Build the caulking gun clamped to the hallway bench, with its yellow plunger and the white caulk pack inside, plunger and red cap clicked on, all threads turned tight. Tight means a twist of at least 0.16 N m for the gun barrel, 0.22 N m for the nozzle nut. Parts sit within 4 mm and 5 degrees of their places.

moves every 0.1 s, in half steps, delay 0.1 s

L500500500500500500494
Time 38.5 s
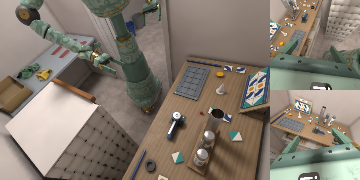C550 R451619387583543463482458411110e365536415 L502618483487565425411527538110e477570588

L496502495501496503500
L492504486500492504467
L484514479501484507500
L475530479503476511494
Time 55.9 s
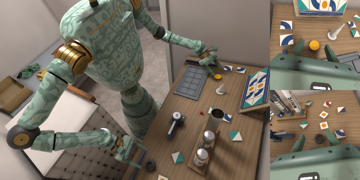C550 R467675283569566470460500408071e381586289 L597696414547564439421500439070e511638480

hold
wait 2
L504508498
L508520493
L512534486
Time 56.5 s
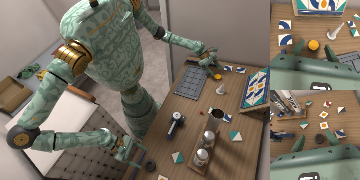C550 R467675283569566470460500408071e381586289 L597697414547564439421500439070e511638480

L515540481
L512536484
L509526489500500500461
L505514496
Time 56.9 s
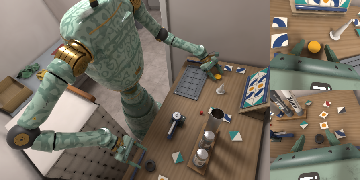C550 R467675283569566470460500408071e381586289 L599704410546564439421499439070e515637471

L503506499
hold
hold
hold
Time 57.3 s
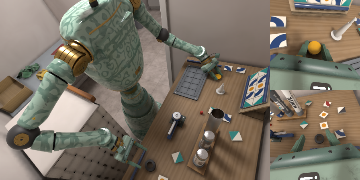C550 R467675283569566470460500408071e381586289 L600706410547564439421500439042e516637469

hold
hold
L496492502
L493476505
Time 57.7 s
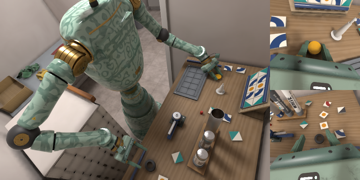C550 R467675283569566470460500408071e381586289 L600706410547564439421499439042e516637469

L479452500500504500500
L460440489500510500500
L437448469500520500500
L422464446498528499500
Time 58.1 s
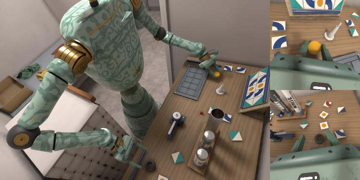C550 R467675283569566470460500408071e381586289 L594696408544564437418500443042e512638477

L415474435498530499500e485504514
L412476432498530499500
L411476433500532500500
L408476431499532502500
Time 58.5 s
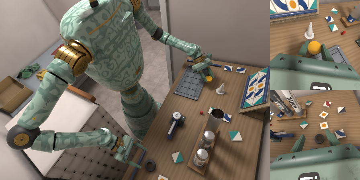C550 R467675283569566470460500408071e381586289 L576691395530564429408500461042e508639481

L411476431499532502500
L411478431500532500500
L413476434500532500500
L413476434500530500500
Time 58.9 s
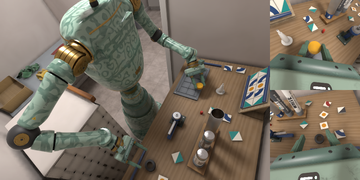C550 R467675283569566470460500408071e381586289 L557686381513564425401500483042e506640478

L413476434499530502500
L411476433500530500500
L413476434498532499500
L413476434498532499500
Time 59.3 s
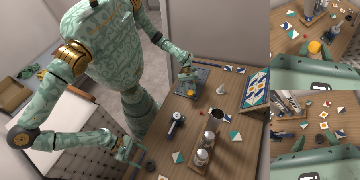C550 R467675283569566470460500408071e381586289 L539681367496564424400500505042e506642472

L419478440499528502500
L425480446500526500500
L444486461500520500500
L467490477500512500500
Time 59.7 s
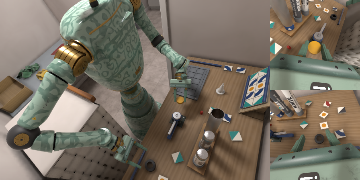C550 R467675283569566470460500408071e381586289 L523677354481564425403501525042e506642463

L484494488
hold
hold
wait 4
L498500492
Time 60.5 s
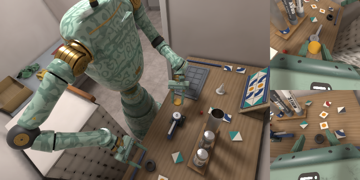C550 R467675283569566470460500408071e381586289 L520677352478564426404500528042e506642460

L494498478
L490498462
L488500449
L487500446
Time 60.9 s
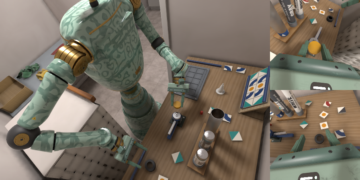C550 R467675283569566470460500408071e381586289 L518677346478564426404500529042e506642456

L488502452
L492510470
L496516486
L499518497
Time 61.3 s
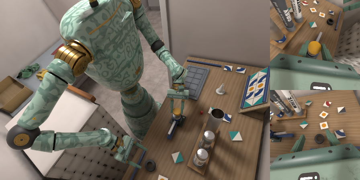C550 R467675283569566470460500408071e381586289 L516678338478564426404500528042e505641447

L499514502
L499508502
hold
hold
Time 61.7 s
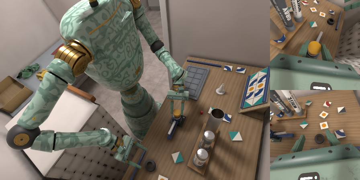C550 R467675283569566470460500408071e381586289 L516680337478563426404500528042e504641446

L502506501
hold
L503506502
L502506504
L501506505
L499506506
L495506504
L495506501
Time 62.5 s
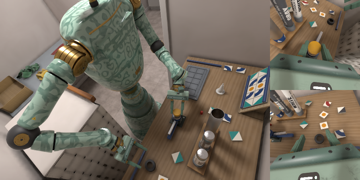C550 R467675283569566470460500408071e381586289 L516680338478563426404500528042e504642446

L496506500
L498506496
L500506496
L503506495
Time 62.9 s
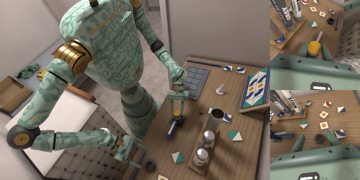C550 R467675283569566470460500408071e381586289 L516680337478564426404500528042e504642446

L505498499
L506498501
hold
L506498501
hold
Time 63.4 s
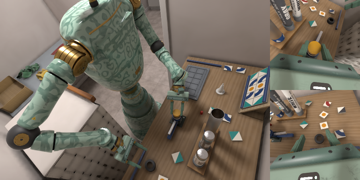C550 R467675283569566470460500408071e381586289 L516681337478564426404500529042e504641445

hold
L504504500
L504510500
L503516499
L502520501
L500520500
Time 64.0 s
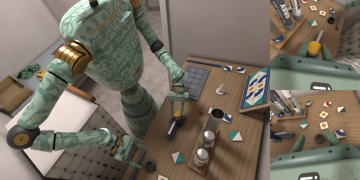C550 R467675283569566470460500408071e381586289 L516682337478563426404500528042e504641445

L500524500
L500526500
hold
hold
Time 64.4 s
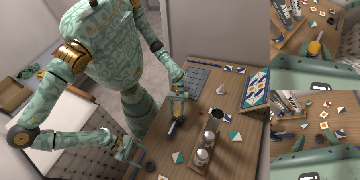C550 R467675283569566470460500408071e381586289 L516683337478562425404500528042e503641445

L500524500
L500522500
L500516500
L500508500
L500502500
L500498500
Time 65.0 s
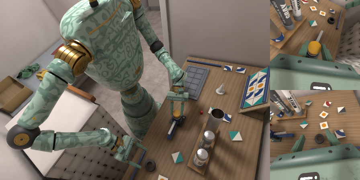C550 R467675283569566470460500408071e381586289 L516683337478563426404500528042e503642446

L498496499
hold
hold
L500494500
L500492500
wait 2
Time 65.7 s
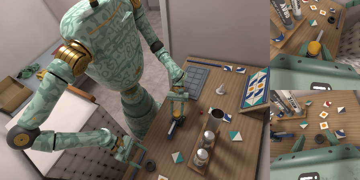C550 R467675283569566470460500408071e381586289 L516683337478564426404500528042e503642445

L500496500500500500522
L500498500
L499502502
hold
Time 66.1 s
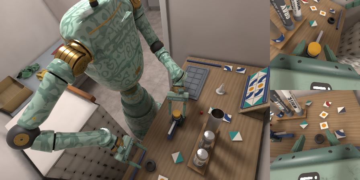C550 R467675283569566470460500408071e381586289 L516682337479564426404500528064e504641445

hold
hold
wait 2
L502488508
L506474517
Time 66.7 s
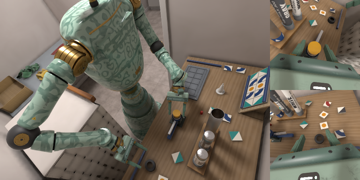C550 R467675283569566470460500408071e381586289 L516683337478564426404500528064e503642445

L517458531500498500500
L532450541500494500503
L560466548500486500500
L588490552500478500500
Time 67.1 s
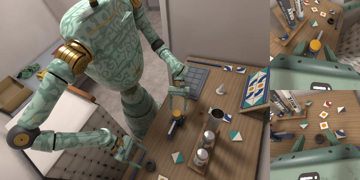C550 R467675283569566470460500408071e381586289 L519675343480564426403500526067e506642451

L601506553502472501500
L600508555502472501503
L602510558502472501500
L600510559500472500500
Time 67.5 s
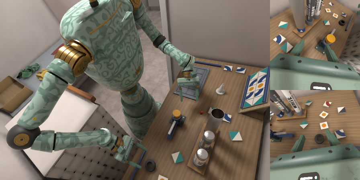C550 R467675283569566470460500408071e381586289 L539674354493565424400500508070e510641460

L595510556500472500500
L586510551503474499500
L566508538503480499500
L542504524501488498500
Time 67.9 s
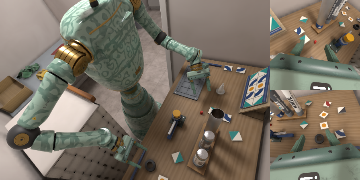C550 R467675283569566470460500408071e381586289 L559676366508566425401499489070e512639466

L518502513
L506500506500498500500
hold
hold
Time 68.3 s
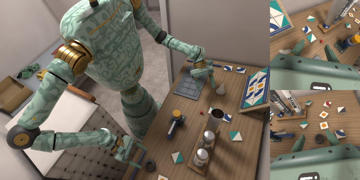C550 R467675283569566470460500408071e381586289 L565677369513566426401500483070e513639467

L498498499
R501498498498500499500
R506496494494498499500
R509494489488494498500
R514490483480492498500 L500500500
